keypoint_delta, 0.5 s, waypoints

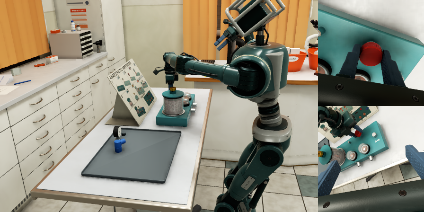R 332 326 1811, -74 67 -4, 31 39 87, 110. L 48 570 1709, 1 100 -1, 11 1 99, 35. Base. Camera 659, -1 35 93, 100 4 0

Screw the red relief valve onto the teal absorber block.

R500500500500500500499500500 L500502499498501466501501535 B499500501
